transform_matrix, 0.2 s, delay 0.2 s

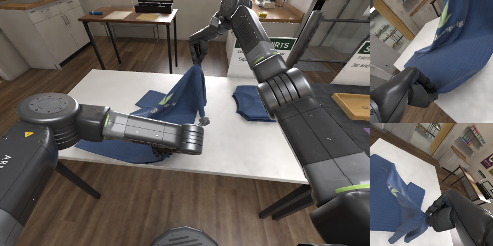R 686 -154 293, 3 3 -100, 67 74 4, 0, tips 14 35 125, 21 50 126, 2 49 127, -12 47 122, -28 49 109. L 419 0 71, 4 3 -100, -74 -67 -5, 0, tips 16 -36 125, 22 -50 126, 5 -50 126, -13 -48 122, -28 -49 109. Base. Head -9 46. Camera 91 -13 589, 66 -10 -74, -15 -99 0
right matrix: -0.743 0.669 0.028 0.686 0.669 0.742 0.030 -0.154 -0.001 0.041 -0.999 0.293; gripper: 0.000; thumb: 0.014 0.035 0.125; index: 0.021 0.050 0.126; middle: 0.002 0.049 0.127; ring: -0.012 0.047 0.122; little: -0.028 0.049 0.109
left matrix: 0.668 -0.743 0.038 0.419 -0.744 -0.667 0.030 0.000 0.003 -0.048 -0.999 0.071; gripper: 0.000; thumb: 0.016 -0.036 0.125; index: 0.022 -0.050 0.126; middle: 0.005 -0.050 0.126; ring: -0.013 -0.048 0.122; little: -0.028 -0.049 0.109
base: 0.000 0.000 0.000
head: -0.151 0.798

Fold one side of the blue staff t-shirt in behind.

right matrix: -0.679 0.729 0.089 0.672 0.734 0.676 0.066 -0.167 -0.012 0.110 -0.994 0.320; thumb: 0.021 0.078 0.101; index: 0.018 0.025 0.113; middle: 0.006 0.035 0.118; ring: -0.012 0.048 0.122
left matrix: 0.598 -0.796 0.098 0.415 -0.802 -0.594 0.064 0.025 0.007 -0.117 -0.993 0.132; thumb: 0.021 -0.078 0.101; index: 0.018 -0.025 0.113; middle: 0.005 -0.038 0.119; ring: -0.012 -0.047 0.122
head: -0.153 0.798
